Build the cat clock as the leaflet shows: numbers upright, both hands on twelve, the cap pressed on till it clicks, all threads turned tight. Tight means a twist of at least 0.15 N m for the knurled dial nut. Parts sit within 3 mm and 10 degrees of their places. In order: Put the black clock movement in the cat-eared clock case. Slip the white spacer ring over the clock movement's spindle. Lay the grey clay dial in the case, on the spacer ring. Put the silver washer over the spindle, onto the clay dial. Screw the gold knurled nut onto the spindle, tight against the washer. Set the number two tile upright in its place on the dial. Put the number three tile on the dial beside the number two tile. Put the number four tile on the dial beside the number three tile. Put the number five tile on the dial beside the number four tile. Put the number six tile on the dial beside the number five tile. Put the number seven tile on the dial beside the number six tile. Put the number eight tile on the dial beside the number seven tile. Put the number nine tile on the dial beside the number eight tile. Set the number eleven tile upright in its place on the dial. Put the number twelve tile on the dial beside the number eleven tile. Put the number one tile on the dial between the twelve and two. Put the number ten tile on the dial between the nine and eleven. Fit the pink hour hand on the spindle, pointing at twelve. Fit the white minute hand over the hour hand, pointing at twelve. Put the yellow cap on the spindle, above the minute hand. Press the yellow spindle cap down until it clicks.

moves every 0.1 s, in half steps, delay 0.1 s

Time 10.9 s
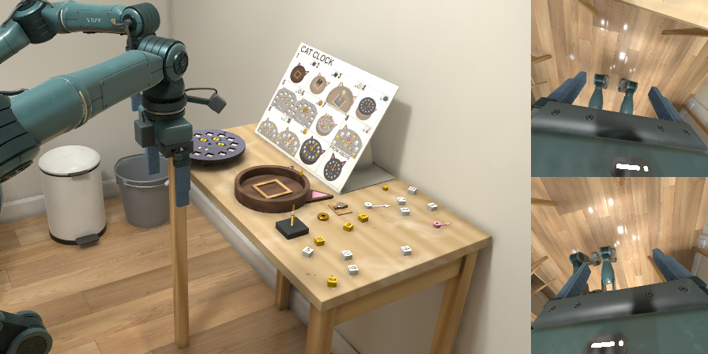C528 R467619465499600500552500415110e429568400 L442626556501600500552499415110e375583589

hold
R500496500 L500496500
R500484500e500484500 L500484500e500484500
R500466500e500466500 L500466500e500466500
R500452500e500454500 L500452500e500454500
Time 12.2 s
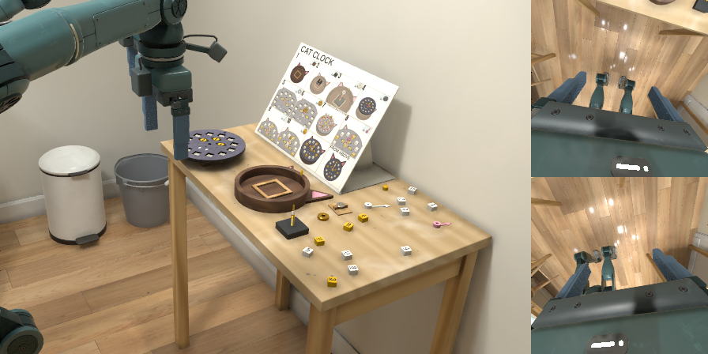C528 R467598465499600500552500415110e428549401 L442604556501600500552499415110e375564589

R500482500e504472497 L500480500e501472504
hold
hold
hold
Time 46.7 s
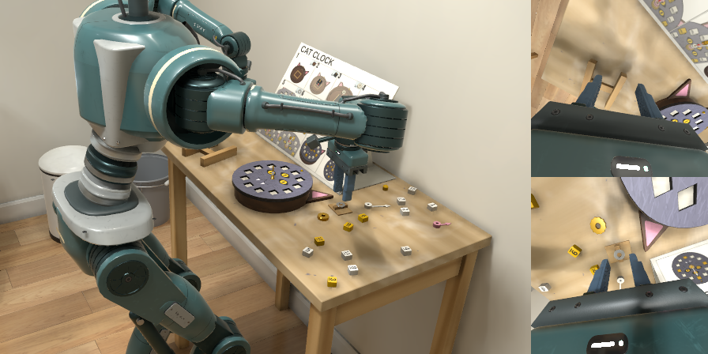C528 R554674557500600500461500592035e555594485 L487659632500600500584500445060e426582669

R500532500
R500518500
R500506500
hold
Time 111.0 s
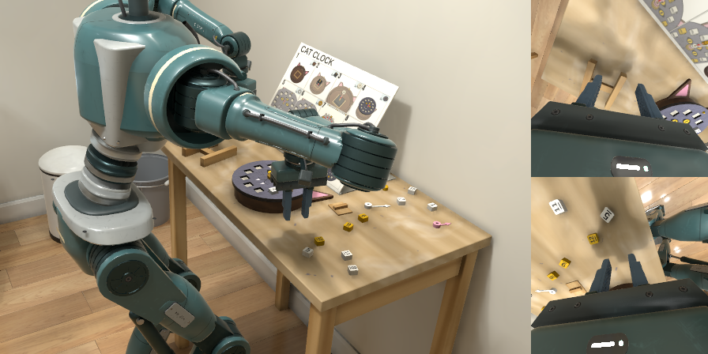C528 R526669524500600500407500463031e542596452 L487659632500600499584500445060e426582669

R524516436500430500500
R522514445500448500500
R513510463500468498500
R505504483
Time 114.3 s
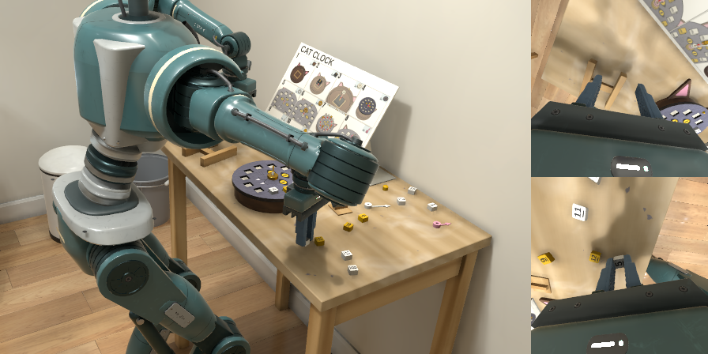C528 R529674514500600500438500421017e536595443 L487659632500600500584500445060e426582669

R443466603500526500500
R443468603500528500500
R443470603500528502500
R445474603502526502500
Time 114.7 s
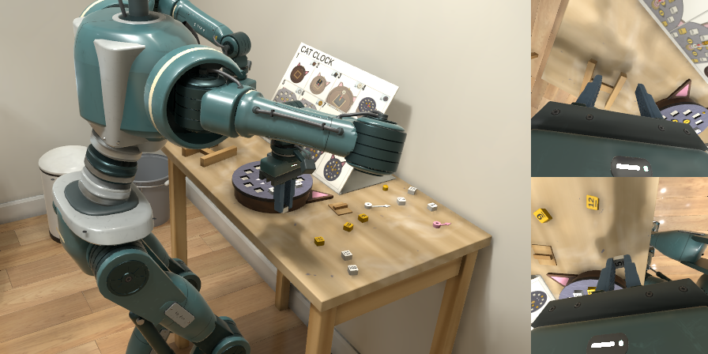C528 R517667535500600499425500434017e552596471 L487659632500600500584500445060e426582669

R448480594502522500500e515502636
R457494572500514500500
R473506548500508500500
R488508523
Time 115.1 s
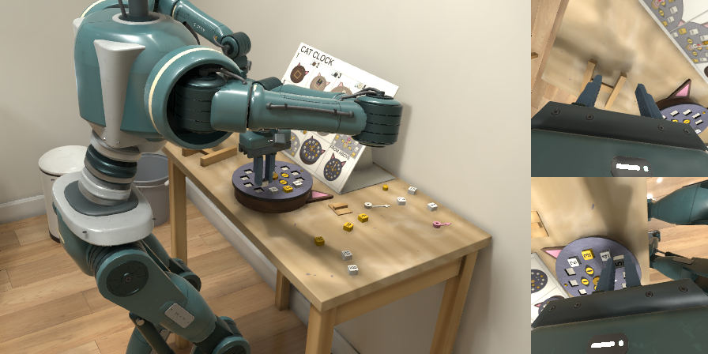C528 R506663554500600499416500446017e555597498 L487659632500600500584500445060e426582669

hold
R500500500
hold
hold
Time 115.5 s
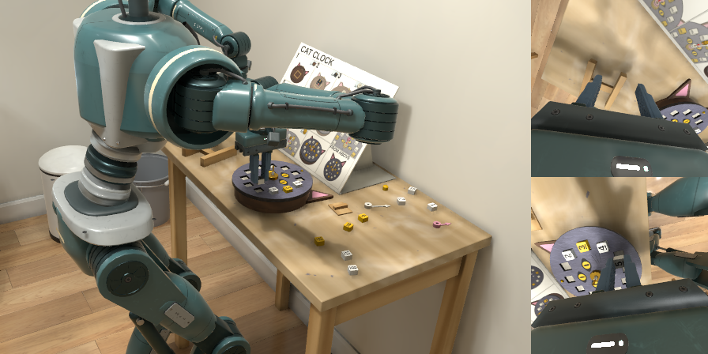C528 R505664557500600500415500447017e555598502 L487659632500600500584500445060e426582669

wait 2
R500512500
R500524502500502502500
R500526502
R502520500
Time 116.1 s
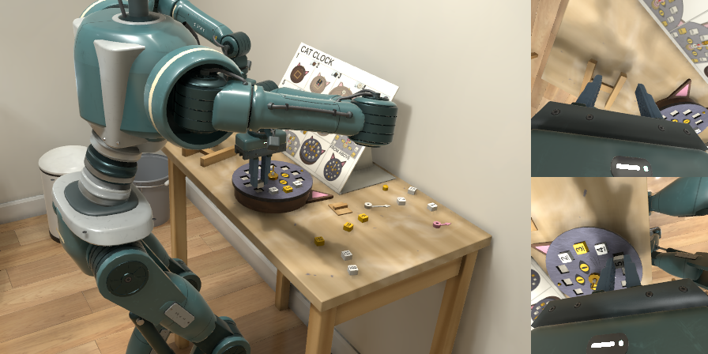C528 R505667558499600500415499448017e555600502 L487659632500600500584500445060e426582669

R500514500
R500512500
hold
hold
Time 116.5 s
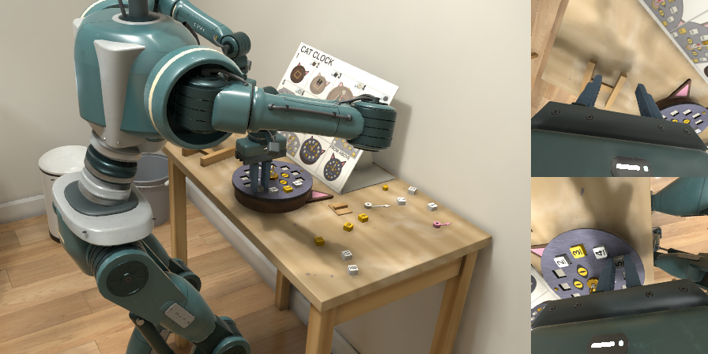C528 R505670558499600500415499448017e555602502 L487659632500600500584500445060e426582669

hold
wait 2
R500500500500500500510
R500500500500500500507
hold
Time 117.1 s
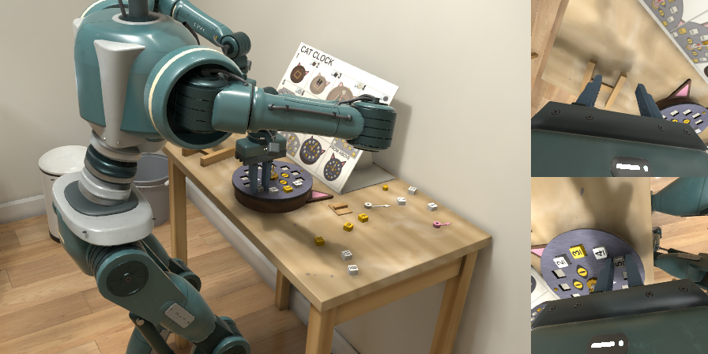C528 R505670558499600500415499448026e555602502 L487659632500600500584500445060e426582669

hold
R500488500
R502468500
R524456495
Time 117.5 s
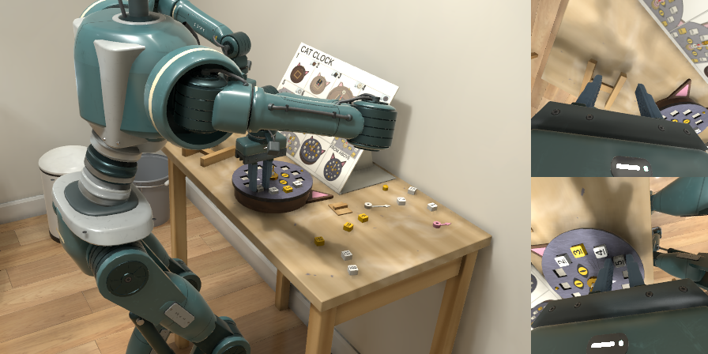C528 R505668558499600500415499448024e555602502 L487659632500600500584500445060e426582669

R559454488
R588470480500502500500
R605496477
R611518476500502500507
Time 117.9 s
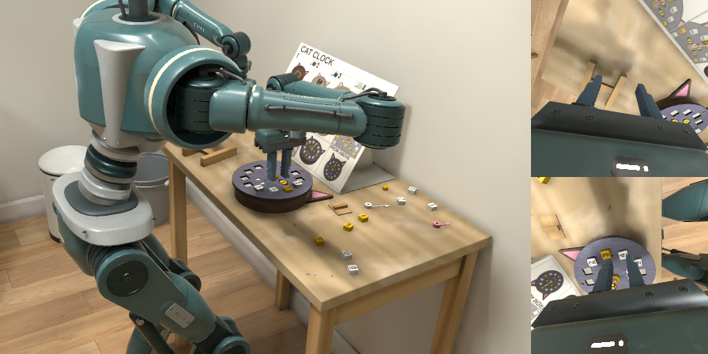C528 R518661555499600500414499448024e556596492 L487659632500600500584500445060e426582669

R616528477e490500439
R614530477e491496453
R615530475500502498500
R611530476
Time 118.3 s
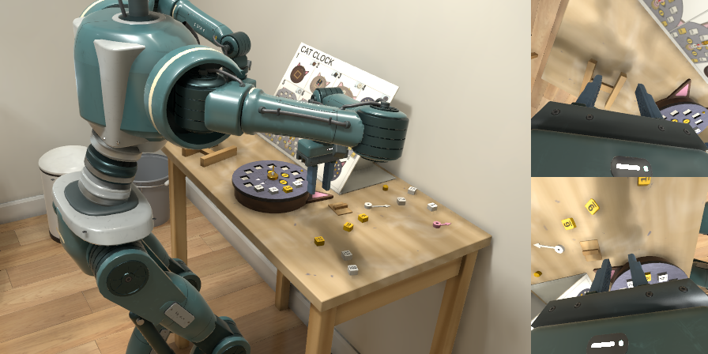C528 R542667550499600500414499449031e554595478 L487659632500600500584500445060e426582669

R607528476502502498500
R590522482
R565516487
R537510493
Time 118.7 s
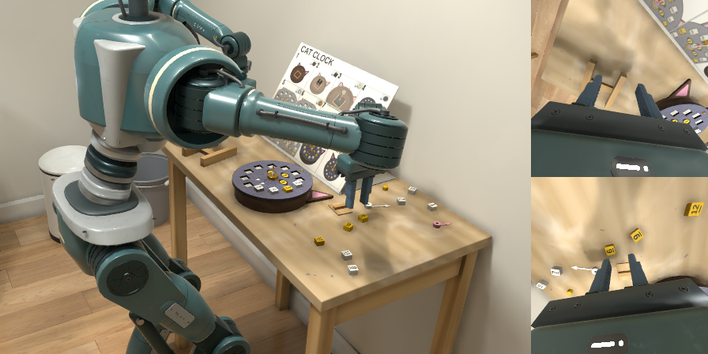C528 R563672546500600500413500450031e552597473 L487659632500600500584500445060e426582669

R516504497
hold
hold
hold
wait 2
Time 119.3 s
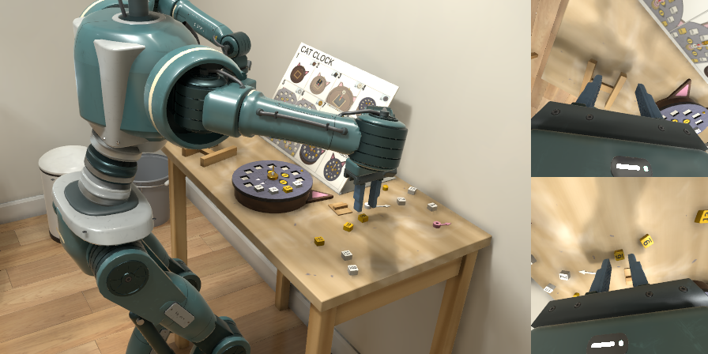C528 R566673545500600500413500450031e552597473 L487659632500600500584500445060e426582669

hold
R500518502500498500500
R500534502500496500500
R500536500
R500526500
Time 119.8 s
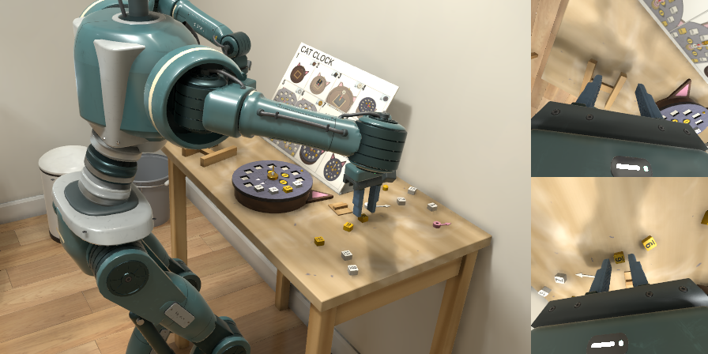C528 R566677545500600500414500449031e552599474 L487659632500600500584500445060e426582669

R500514502
hold
hold
R500500498500500500479
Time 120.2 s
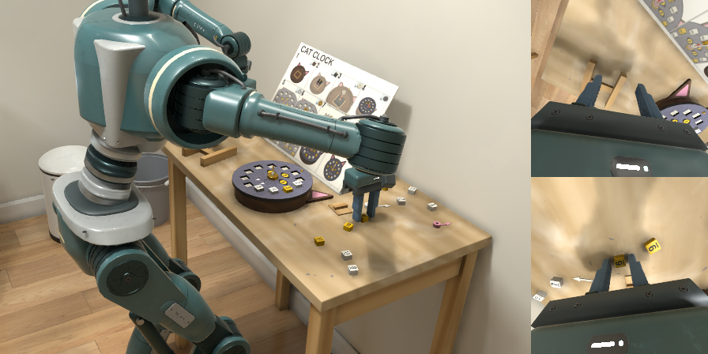C528 R566680545500600500414500449031e553600475 L487659632500600500584500445060e426582669

hold
hold
hold
hold
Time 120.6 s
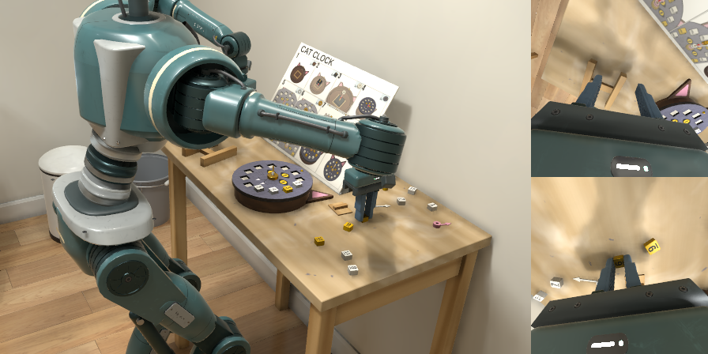C528 R566680545500600500414500449017e552600475 L487659632500600500584500445060e426582669

R500500500500500500493
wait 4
R494476501
R483452506
R452438516
R419440522
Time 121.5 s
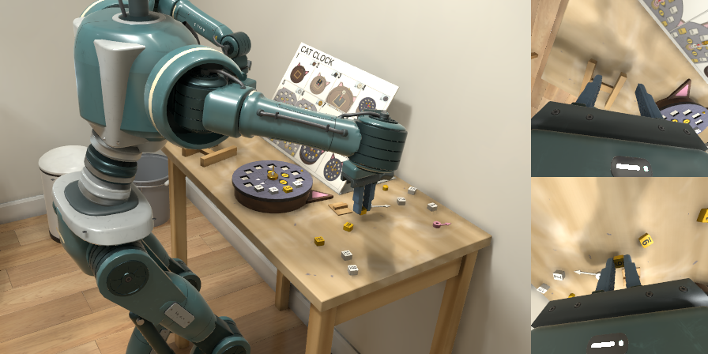C528 R564674546500600500414501449017e552598474 L487659632500600500584500445060e426582669

R393456528e506482521
R382472532498498502500e510488539
R376484535
R375488535
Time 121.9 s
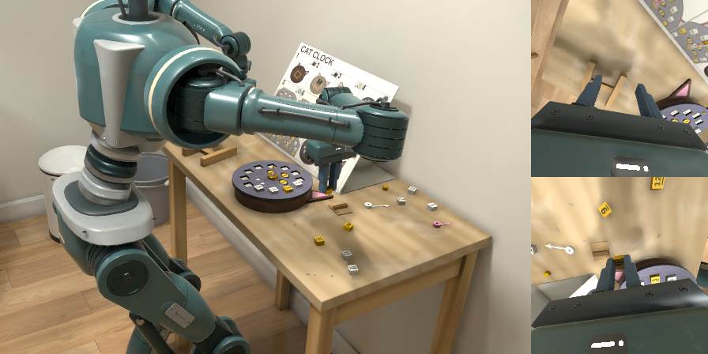C528 R541665552500600500415500448017e554595478 L487659632500600500584500445060e426582669

R374488533
R376488533500500500500
R378492535
R386498531
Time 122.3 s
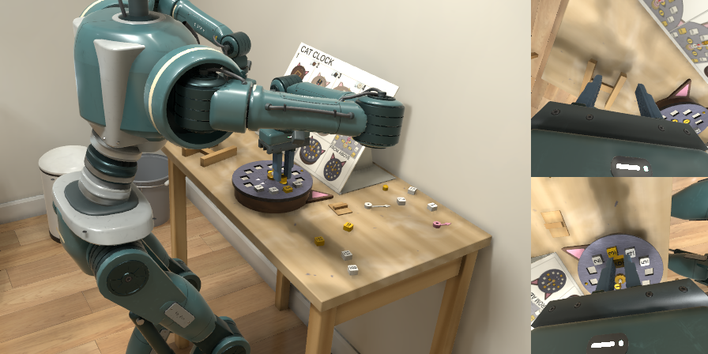C528 R515662559500600500415500448017e556596493 L487659632500600500584500445060e426582669

R413506524
R444514515e489510557
R473512507
R493504504500498500500
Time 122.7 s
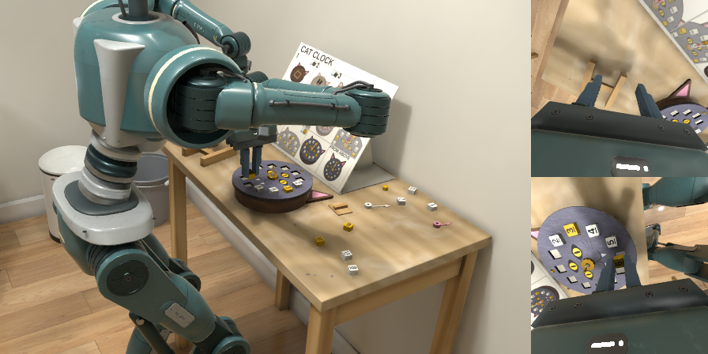C528 R498664563500600500415500448017e554599511 L487659632500600500584500445060e426582669

hold
R502500500
hold
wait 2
R500512500500502500500
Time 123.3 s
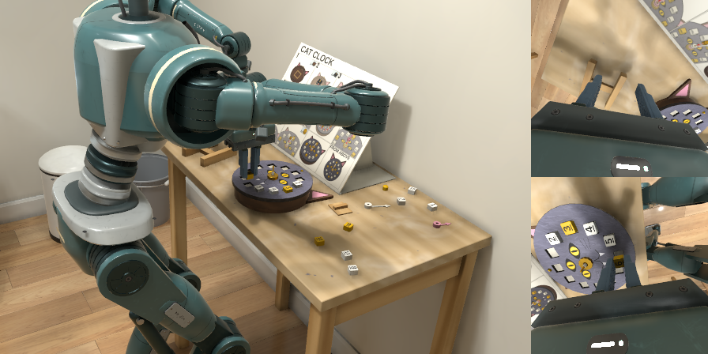C528 R498664563500600500415500447017e553599513 L487659632500600500584500445060e426582669

R502524500500502502500
R502524500
R502518502
R500514502
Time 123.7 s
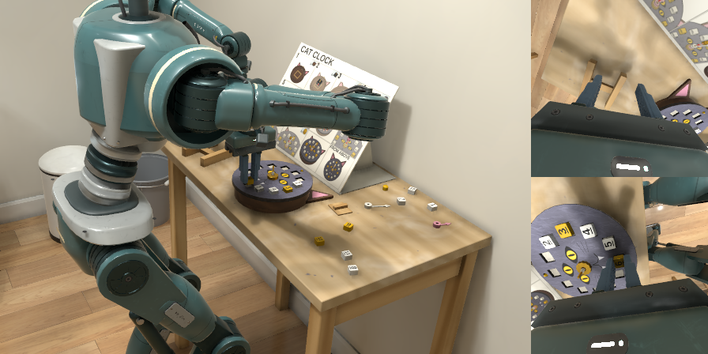C528 R498668563499600500415499448017e553601512 L487659632500600500584500445060e426582669

R500512500
hold
R500502500
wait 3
R500500500500500500510
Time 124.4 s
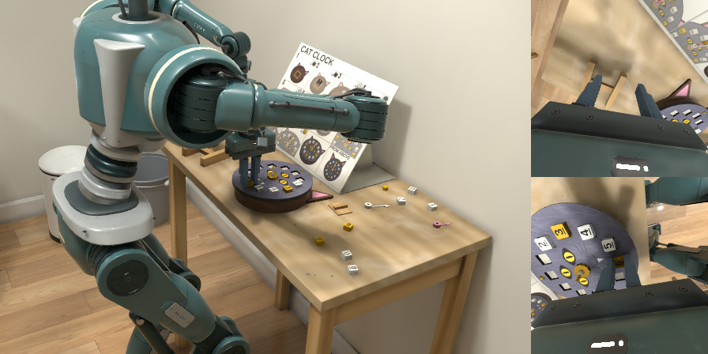C528 R498670564499600500415500448017e553603512 L487659632500600500584500445060e426582669

R500500500500500500507
hold
hold
R502490498
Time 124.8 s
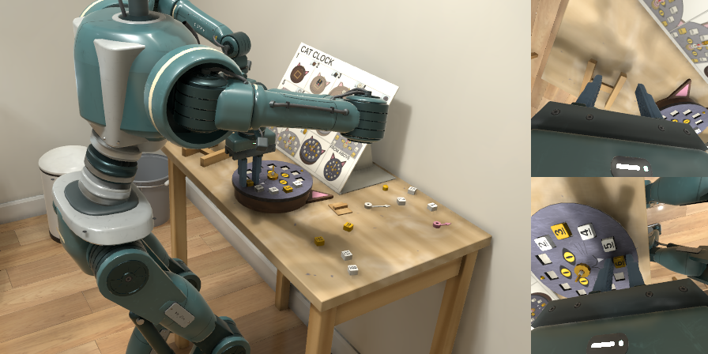C528 R498670564499600500415500448024e553603512 L487659632500600500584500445060e426582669

R507470495500502500500
R528458478500504500500
R560464455500508500500
R585482434500510500507
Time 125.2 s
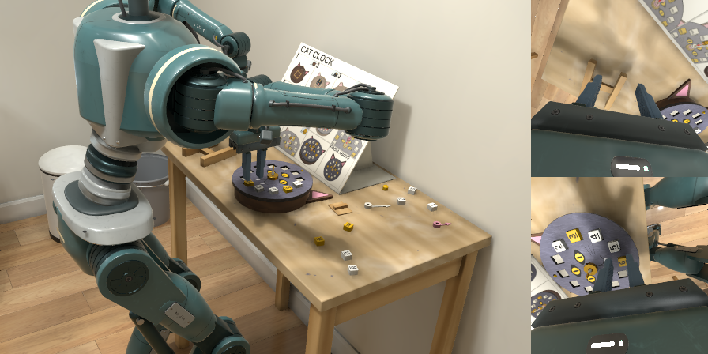C528 R503664560499600500414500449024e554600508 L487659632500600500584500445060e426582669

R595498426500512500500
R600508427500514500500
R603512432500516500500
R609516445500518500500e473486407
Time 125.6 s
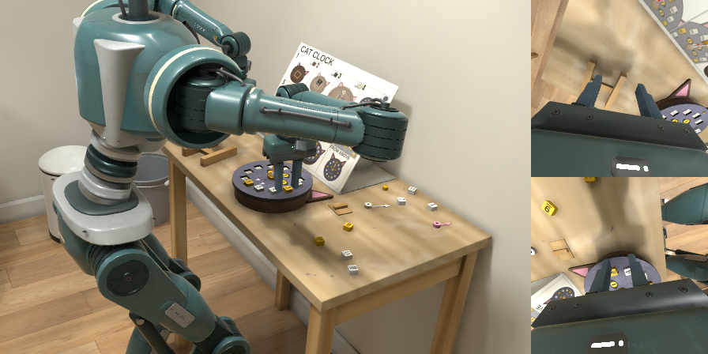C528 R523663546499600501409500458031e554596480 L487659632500600500584500445060e426582669

R617516464500518498500e479488437
R622514488500518498500
R620516510500520500500
R620516531500520500500
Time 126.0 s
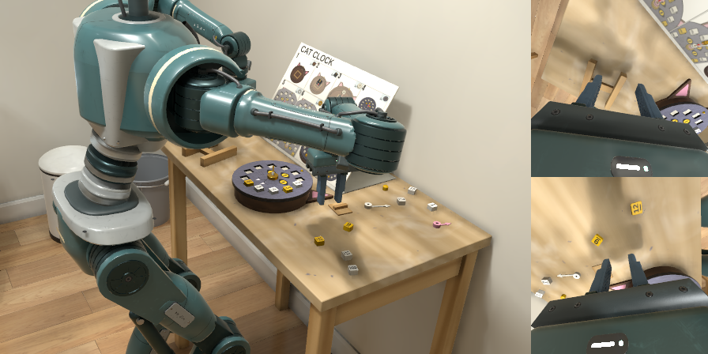C528 R548667540500600500404500470031e550595466 L487659632500600500584500445060e426582669

R617514544500518498500
R611514557500516498500
R607512566500516498500
R600512572500514498500e515510597
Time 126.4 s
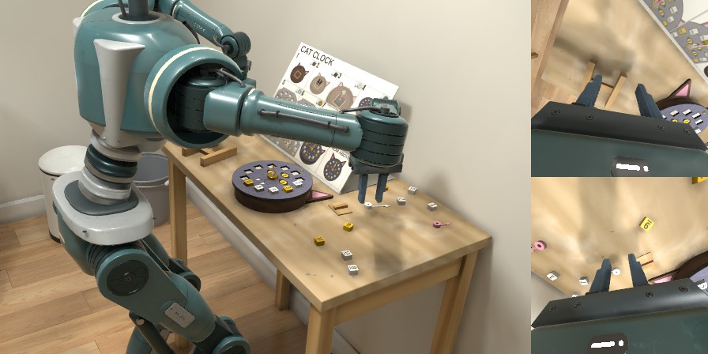C528 R572670550499600500401499483031e553597476 L487659632500600500584500445060e426582669

R595512575502512498500e511510606
R579510568502510498500
R557506552
R531502533500502500500
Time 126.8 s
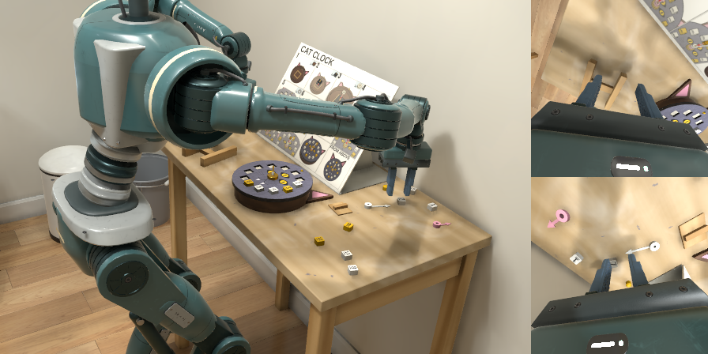C528 R590673563500600500400500491031e555599497 L487659632500600500584500445060e426582669

R511502516
hold
hold
hold
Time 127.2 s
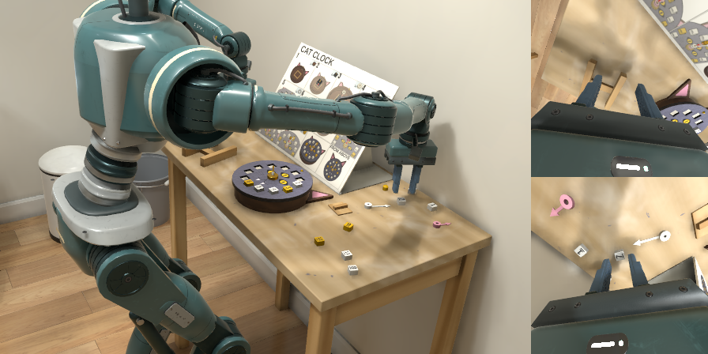C528 R593673566499600500400499492031e555600504 L487659632500600500584500445060e426582669

hold
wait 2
R502518502
R502534502
R500538502500498498500
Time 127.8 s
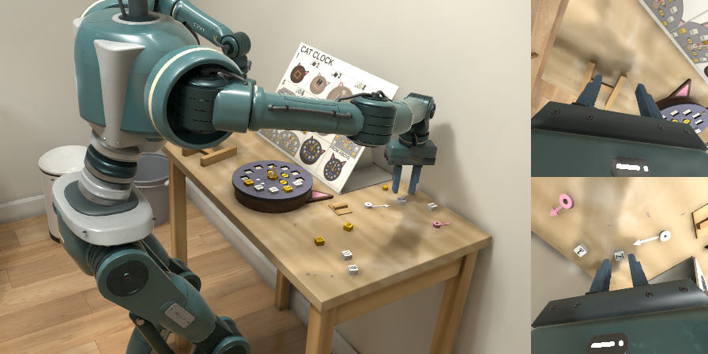C528 R593674566500600500400500492031e555601504 L487659632500600500584500445060e426582669

R500528500
hold
R500504500
hold
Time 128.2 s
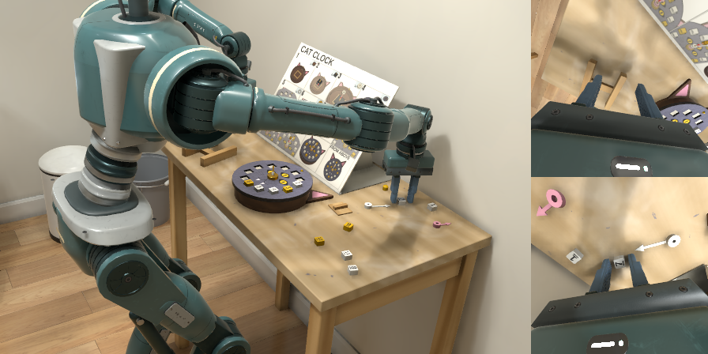C528 R593681566500600500400500491031e554604505 L487659632500600500584500445060e426582669

R500500500500500500479
hold
hold
hold
hold
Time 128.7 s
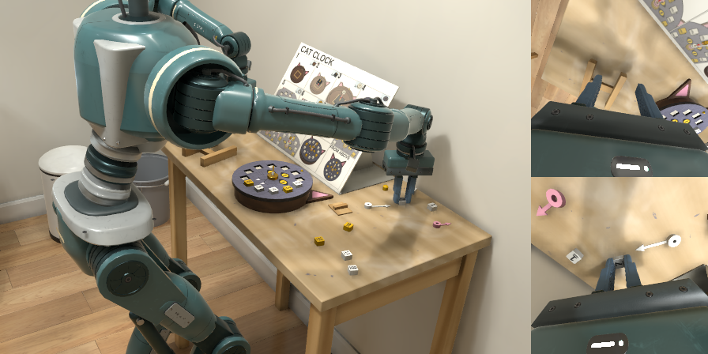C528 R593681566500600500400500491017e554604505 L487659632500600500584500445060e426582669

hold
R500500500500500500493
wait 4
R487484488
R472470473500498502500
R449466447500494502500
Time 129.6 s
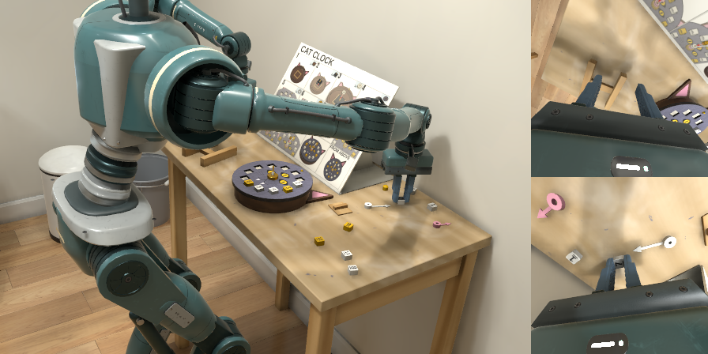C528 R591678565501600500400501491017e554603504 L487659632500600500584500445060e426582669

R426476425500492500500
R411482412500490500500
R406486409500488502500
R404488409498486502500
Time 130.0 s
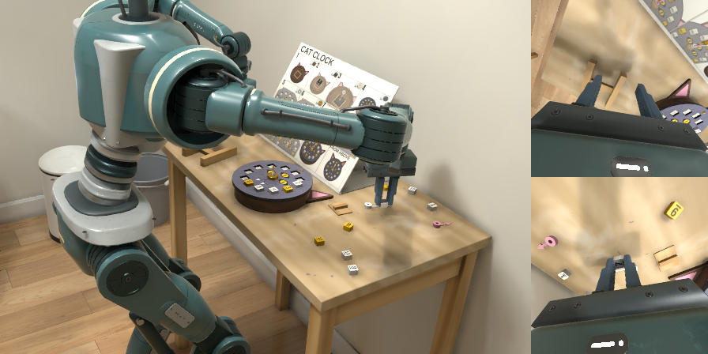C528 R576673549501600501401501484017e554598482 L487659632500600500584500445060e426582669

R401488412498486502500e465484399
R395486423498486502500e464484413
R387486437498484500500e465488429
R379486465498484500500
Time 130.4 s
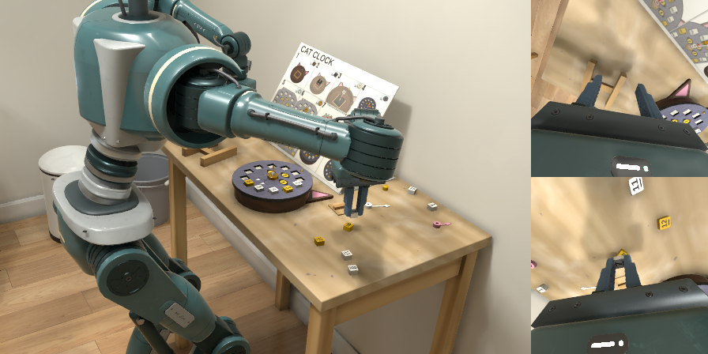C528 R555670532500600501403501474017e548595461 L487659632500600500584500445060e426582669

R375482497498484502500
R380482532498484502500
R389484559498482500500
R400486581498484500500e552504626
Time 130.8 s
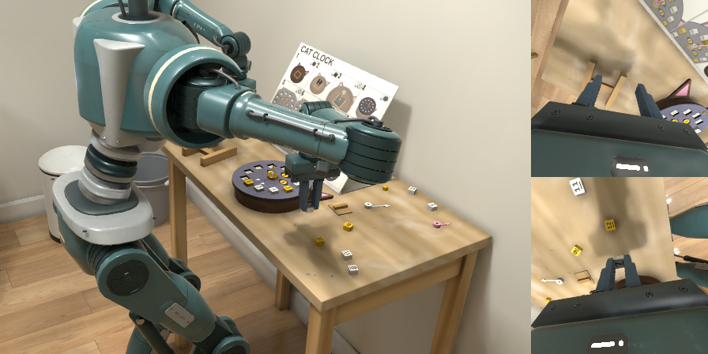C528 R530666533500600500407500463017e547595459 L487659632500600500584500445060e426582669

R409486596500484500500
R419486602500486502500
R420488602500488502500
R422490601500488500500
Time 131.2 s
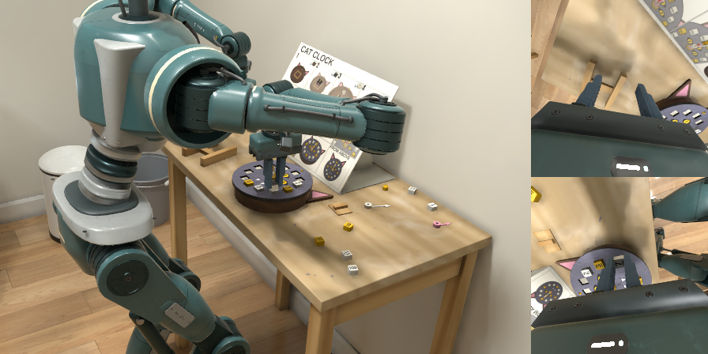C528 R511663553500600500412500453017e555597489 L487659632500600500584500445060e426582669

R427496594502490500500
R443506573502494500500
R463514548502496502500e482506563
R484510524e489504529
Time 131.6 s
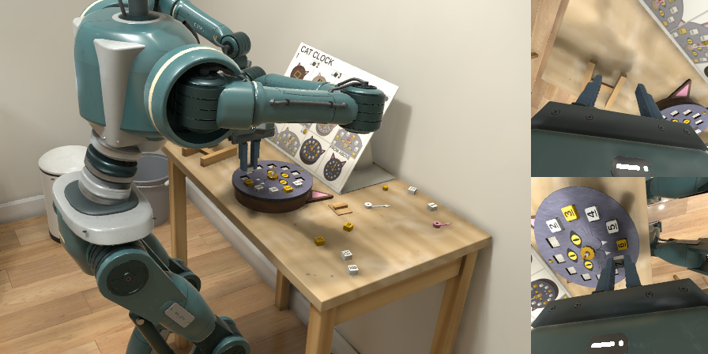C528 R497663570500600500415500448017e552600517 L487659632500600500584500445060e426582669

R495504507e497500507
R500500500500500500500
hold
hold
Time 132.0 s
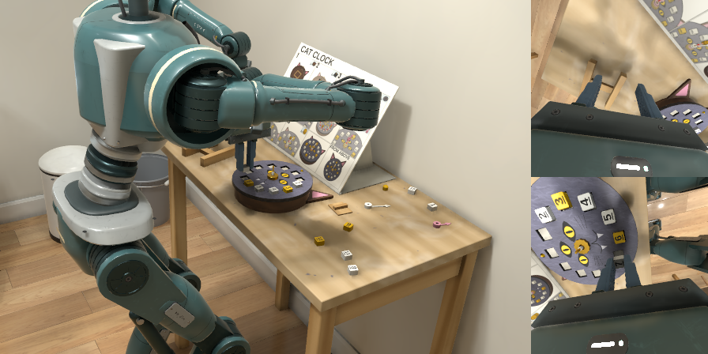C528 R496664572500600500415500448017e551600521 L487659632500600500584500445060e426582669

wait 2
R502512500
R502524500
R502526500
R500520500
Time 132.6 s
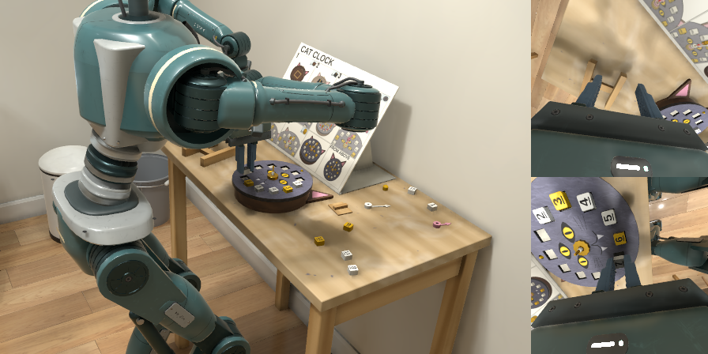C528 R496666572500600500415500448017e551601521 L487659632500600500584500445060e426582669

R500514500
R500510500
R500506500
hold
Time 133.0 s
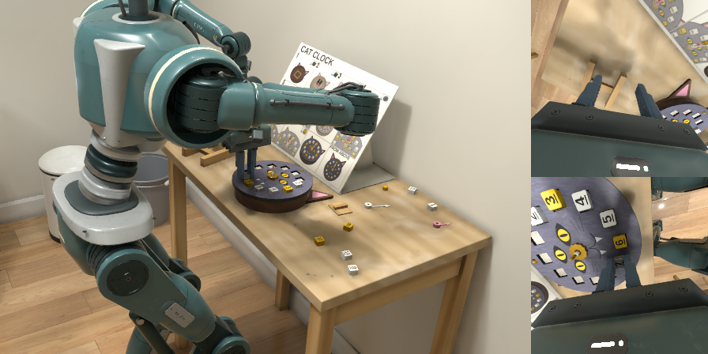C528 R496670572500600500415500448017e550603520 L487659632500600500584500445060e426582669

hold
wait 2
R500500500498500500510
R500500500498500500507
hold
